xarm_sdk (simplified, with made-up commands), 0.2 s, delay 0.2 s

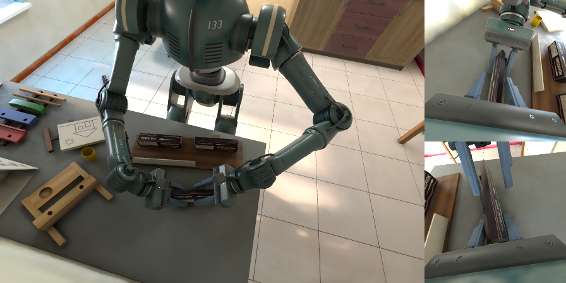R 495 70 19, -20 72 -67, 96 27 0, 37. L 492 122 69, 22 -74 -64, -96 -28 0, 42. Base. Camera 716 186 680, -57 -10 -82, -24 97 6
right.set_servo_cartesian([495.3, 70.4, 19.2, 179.7, -47.9, 105.7])
right.set_gripper_position(287)
left.set_servo_cartesian([492.0, 122.4, 68.5, -179.6, -50.1, -74.0])
left.set_gripper_position(325)
base.move(0.0, 0.0, 0.0)

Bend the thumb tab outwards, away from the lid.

left.set_servo_cartesian([483.7, 120.2, 62.7, -179.5, -50.2, -73.4])
base.move(-0.1, 0.0, 0.0)
